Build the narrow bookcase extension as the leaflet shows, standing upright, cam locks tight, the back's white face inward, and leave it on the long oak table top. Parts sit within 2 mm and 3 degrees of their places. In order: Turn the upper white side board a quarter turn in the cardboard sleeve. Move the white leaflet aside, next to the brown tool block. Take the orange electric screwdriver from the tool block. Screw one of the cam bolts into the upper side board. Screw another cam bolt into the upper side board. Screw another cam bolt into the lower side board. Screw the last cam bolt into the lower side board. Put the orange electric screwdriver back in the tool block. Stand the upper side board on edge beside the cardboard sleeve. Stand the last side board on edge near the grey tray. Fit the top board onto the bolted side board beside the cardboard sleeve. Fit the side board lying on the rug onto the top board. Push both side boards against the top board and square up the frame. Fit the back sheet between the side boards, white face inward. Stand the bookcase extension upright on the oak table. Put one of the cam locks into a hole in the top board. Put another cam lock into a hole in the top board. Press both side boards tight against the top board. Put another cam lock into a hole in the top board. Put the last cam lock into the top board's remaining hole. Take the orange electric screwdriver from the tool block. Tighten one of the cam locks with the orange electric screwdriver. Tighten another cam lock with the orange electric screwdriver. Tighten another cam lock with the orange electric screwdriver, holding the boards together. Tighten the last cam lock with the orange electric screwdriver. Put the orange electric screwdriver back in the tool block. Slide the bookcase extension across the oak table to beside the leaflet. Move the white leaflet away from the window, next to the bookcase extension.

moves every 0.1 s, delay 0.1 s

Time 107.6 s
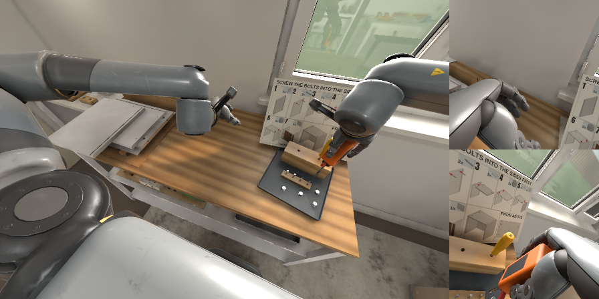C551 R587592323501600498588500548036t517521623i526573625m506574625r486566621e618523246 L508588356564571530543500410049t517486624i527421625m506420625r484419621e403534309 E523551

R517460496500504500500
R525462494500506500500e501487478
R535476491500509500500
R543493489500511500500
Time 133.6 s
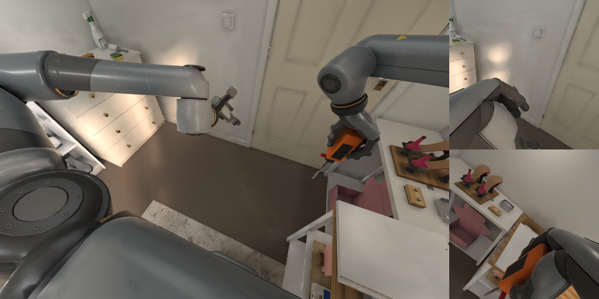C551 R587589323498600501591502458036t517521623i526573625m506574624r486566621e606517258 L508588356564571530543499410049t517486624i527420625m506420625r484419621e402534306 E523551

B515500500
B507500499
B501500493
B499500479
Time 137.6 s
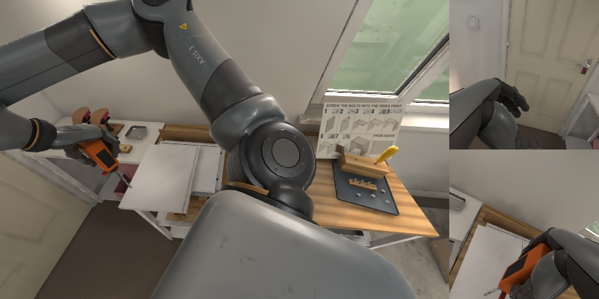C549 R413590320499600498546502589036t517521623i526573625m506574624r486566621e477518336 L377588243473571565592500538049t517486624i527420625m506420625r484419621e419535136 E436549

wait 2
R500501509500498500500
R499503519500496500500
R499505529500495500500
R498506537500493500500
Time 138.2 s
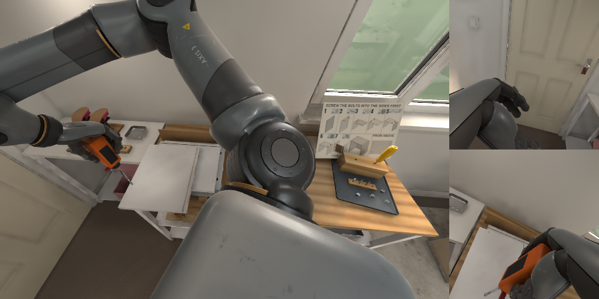C549 R413591326499600498543502590036t517521623i526573625m506574624r486566621e479519338 L377588243473571566592500538049t517486624i527420625m506420625r484419621e419535136 E436549

R498507544500491500500
R497508548501490500500
R497508550501490500500
R497508550500490501500
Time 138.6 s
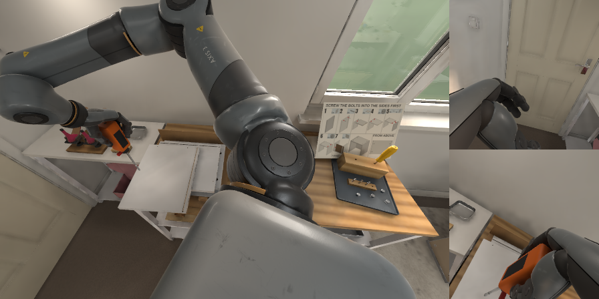C549 R412594346500600498530502595036t517521623i526573625m506574624r486566621e486521343 L377588243473571566592500538049t517486624i527420625m506420625r484419621e419535135 E436549

R498508550500490501500
R498508550501490501500
R497509549501490500500e510504505
R497509549501490500500e507504504
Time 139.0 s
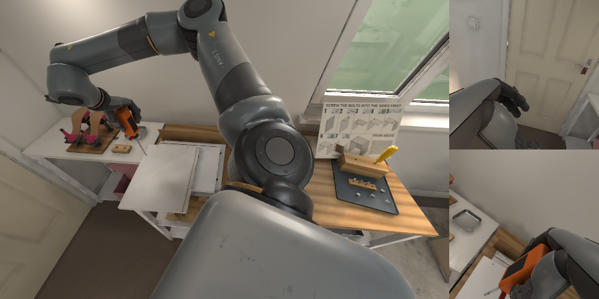C549 R411598368500600498515502599036t517521623i526573625m506574624r486566621e492524347 L377588243473571565592500538049t517486624i527420625m506420625r484419621e419535135 E436549

R497509548501491501500
R497511545500492501500
R498515536500494501500
R498520525
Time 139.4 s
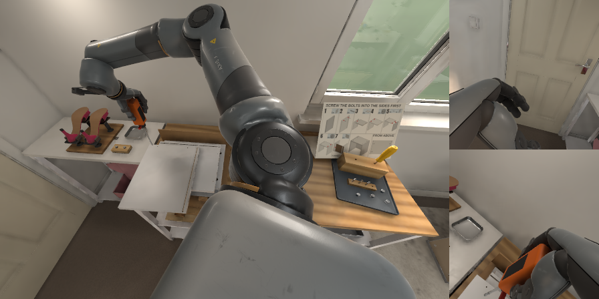C549 R410603388500600499502501600036t517521623i526573625m506574624r486566621e494528349 L377588243473571565592500538049t517486624i527420625m506420625r484419621e419535135 E436549

R498519512501499501500
R499515503
R499508499
R499502498500500500500
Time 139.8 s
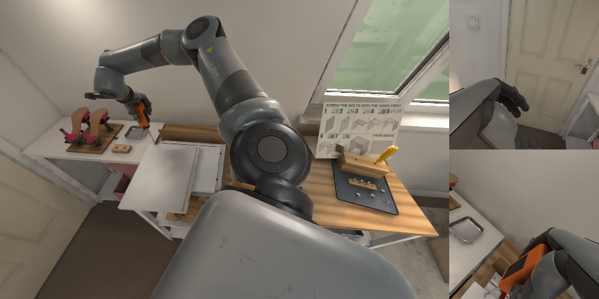C549 R410610394500600499500501600036t517521623i526573625m506574624r486566621e493532350 L377588243473571565592500538049t517486624i527420625m506420625r484419621e419535135 E436549

R501499499t506534489m500488496
R501500500
hold
R501500500
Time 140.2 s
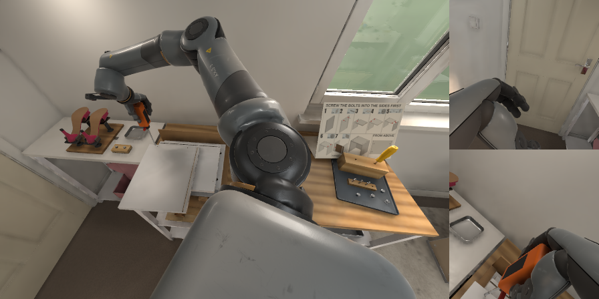C549 R410611394500600499500501600036t518521624i526573625m506573624r486566621e492532350 L377588243473571565592500538049t517486624i527420625m506420625r484419621e419535135 E436549

R503501501
R505501502
R505501502
hold
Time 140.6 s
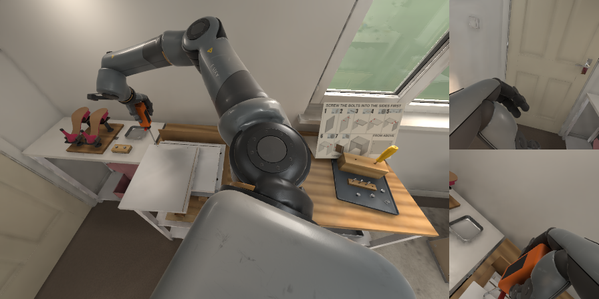C549 R411611394500600499500501600036t518521624i526573625m506573624r486566621e493533350 L377588243473571565592500538049t517486624i527420625m506420625r484419621e419535135 E436549

hold
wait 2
Rt504534489
hold
R500499499
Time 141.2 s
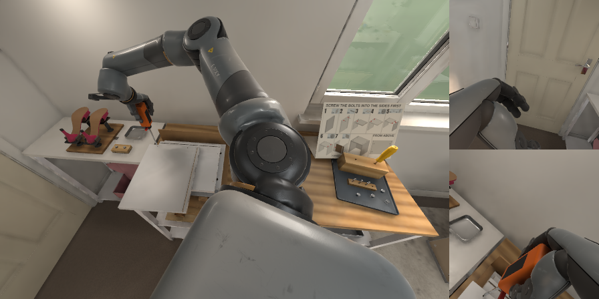C549 R412611394500600499500501600036t518521624i526573625m506573624r486566621e493533350 L377588243473571565592500538049t517486624i527420625m506420625r484419621e419535136 E436549

hold
hold
hold
R500502499
R500505498
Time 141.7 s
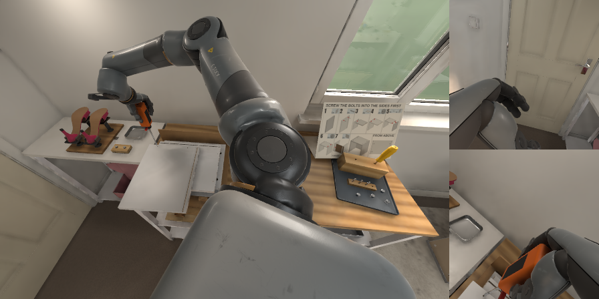C549 R411611394500600499500501600036t518521624i526573625m506573624r486566621e493533350 L377588243473571565592500538049t517486624i527420625m506420625r484419621e419535135 E436549

R501506499
R501506499
hold
R500501500
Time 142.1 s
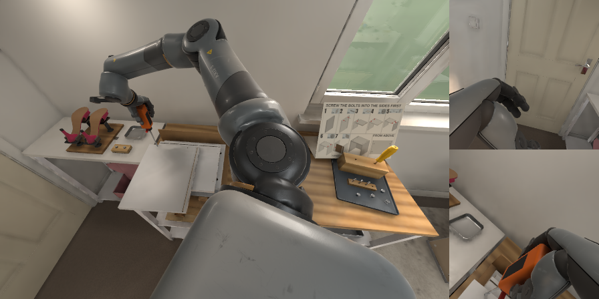C549 R412614394500600499500501600036t518521624i526573625m506573624r486566621e493533350 L377588243473571565592500538049t517486624i527420625m506420625r484419621e419535135 E436549

hold
hold
hold
R500501499
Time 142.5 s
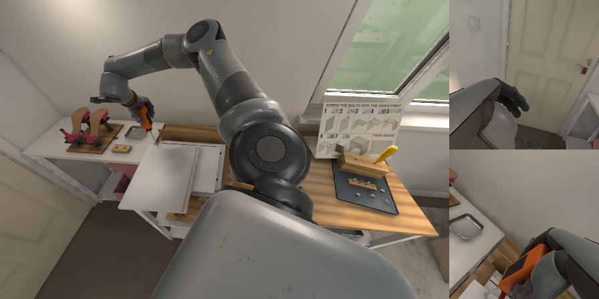C549 R411614394500600499500501600036t518521624i526573625m506573624r486566621e493534350 L377588243473571565592500538049t517486624i527420625m506420625r484419621e419535136 E436549

R500502499
R500503499
R501504500
hold
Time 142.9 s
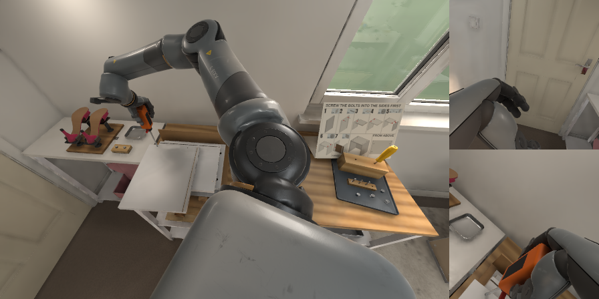C549 R411614394500600499500501600036t517521624i526573625m506573624r486566621e492534350 L377588243473571566592500538049t517486624i527420625m506420625r484419621e419535136 E436549

hold
hold
R500504501t503534489
R499503502 L500501501
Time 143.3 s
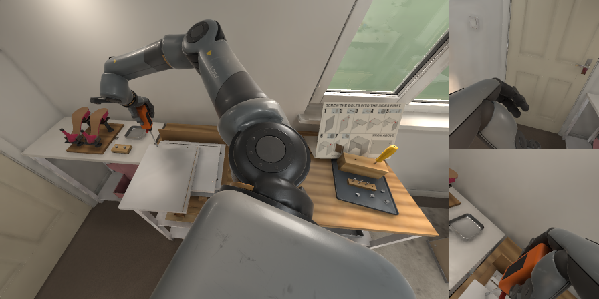C549 R411614394500600499500501600036t517521624i526573625m506573624r486566621e492534350 L377588243473571566592500538049t517486624i527420625m506420625r484419621e419535136 E436549

hold
R500504501
hold
hold
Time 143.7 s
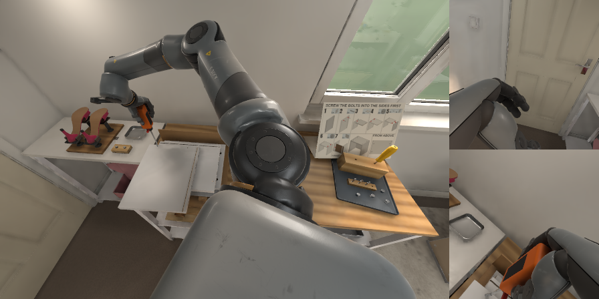C549 R411614395500600499500501600036t515521623i526572625m506574624r486566621e492534350 L377588243473571566592500538049t517486624i527420625m506420625r484419621e419535136 E436549

Rt507534489
hold
hold
hold
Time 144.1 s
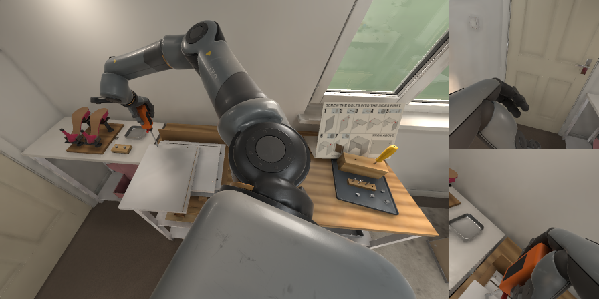C549 R411614395500600499500501600036t516521623i526572625m506574624r486566621e492534350 L377588243473571566592500538049t517486624i527420625m506420625r484419621e419535136 E436549

hold
hold
hold
hold
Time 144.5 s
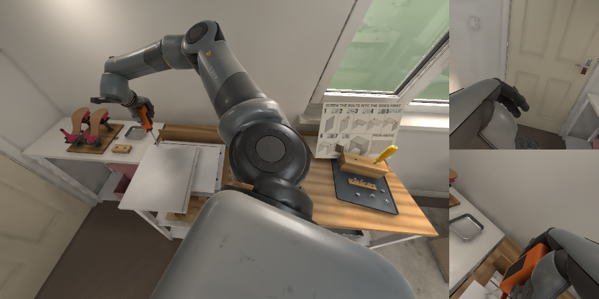C549 R411614395500600499500501600036t516521624i526572625m506574624r486566621e492534350 L377588243473571566592500538049t517486624i527420625m506420625r484419621e419535136 E436549

hold
hold
hold
hold
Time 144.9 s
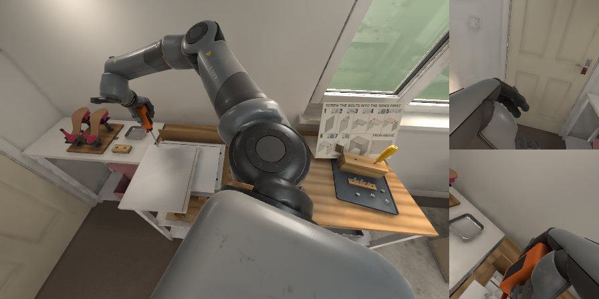C549 R411614395500600499500501600036t516521624i526572625m506574624r486566621e492534350 L377588243473571566592500538049t517486624i527420625m506420625r484419621e419535136 E436549

hold
hold
Rt507534489
hold
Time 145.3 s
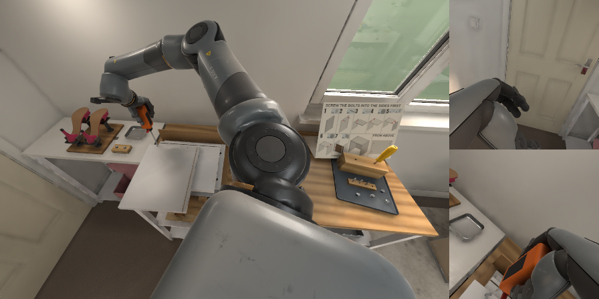C549 R411614395500600499500501600036t516521624i526572625m506574624r486566621e492534350 L377588243473571566592500538049t517486624i527420625m506420625r484419621e419535136 E436549

hold
hold
hold
hold
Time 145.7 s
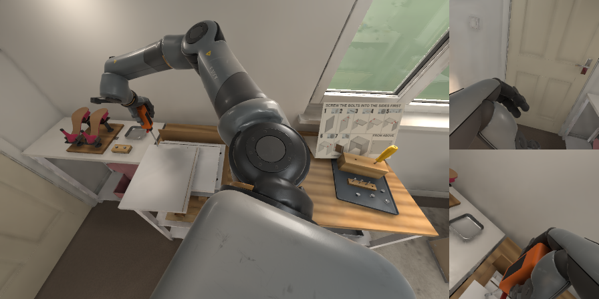C549 R411614395500600499500501600036t517521624i526573625m506573624r486566621e492534350 L377588243473571566592500538049t517486624i527420625m506420625r484419621e419535136 E436549

hold
hold
hold
hold
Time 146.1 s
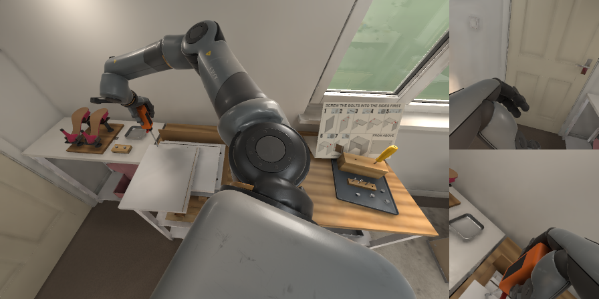C549 R411614395500600499500501600036t517521624i526573625m506573624r486566621e492534350 L377588243473571566592500538049t517486624i527420625m506420625r484419621e419535136 E436549

hold
hold
R498503501
R497503501
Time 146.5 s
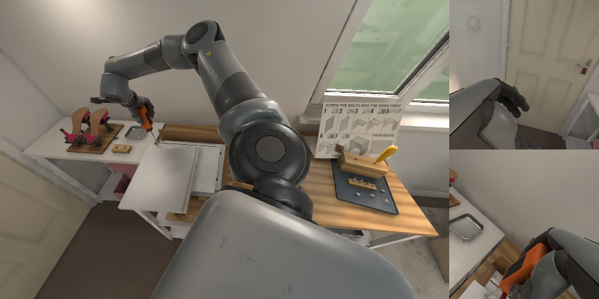C549 R411614395500600499500501600036t518521624i526573625m506573624r486566621e492534350 L377588243473571566592500538049t517486624i527420625m506420625r484419621e419535136 E436549

hold
hold
R500503501
hold
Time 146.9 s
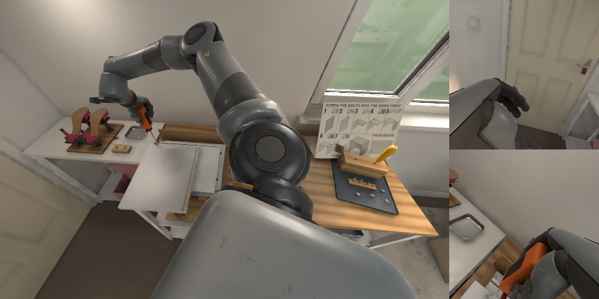C549 R410614395500600499500501600036t518521624i526573625m506573624r486566621e491535350 L377588243473571566592500538049t517486624i527420625m506420625r484419621e419535136 E436549

hold
hold
hold
hold
